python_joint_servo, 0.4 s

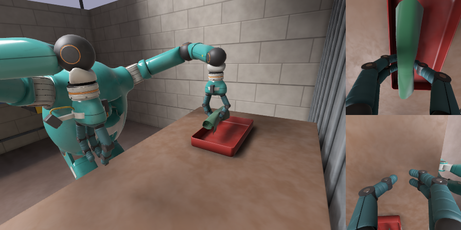R joints 132 82 -88 105 -71 90 51, 504 -256 129, 0 0 -100, -100 0 0, 24, tips 0 -22 146, 12 20 147, -12 20 147. L joints 134 69 -100 86 -70 83 43, 583 238 94, 1 0 -100, 100 2 1, 27, tips 0 27 146, 12 -18 147, -12 -17 147. Torso joints 343. Base. Camera 879 -434 358, -58 74 -34, 80 60 -5
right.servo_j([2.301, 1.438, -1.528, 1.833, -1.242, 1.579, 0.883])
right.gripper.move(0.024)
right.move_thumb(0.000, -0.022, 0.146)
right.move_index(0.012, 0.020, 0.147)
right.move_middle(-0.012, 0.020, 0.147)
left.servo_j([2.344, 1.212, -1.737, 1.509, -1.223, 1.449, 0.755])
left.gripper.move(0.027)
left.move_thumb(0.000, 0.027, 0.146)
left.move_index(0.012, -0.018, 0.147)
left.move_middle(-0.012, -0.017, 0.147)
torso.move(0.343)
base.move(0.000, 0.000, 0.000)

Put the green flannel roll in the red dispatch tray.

right.gripper.move(0.025)
right.move_index(0.012, 0.021, 0.147)
left.servo_j([2.318, 1.200, -1.739, 1.506, -1.236, 1.423, 0.757])
left.gripper.move(0.012)
left.move_thumb(0.000, 0.001, 0.136)
left.move_index(0.012, 0.003, 0.138)
left.move_middle(-0.012, 0.003, 0.139)
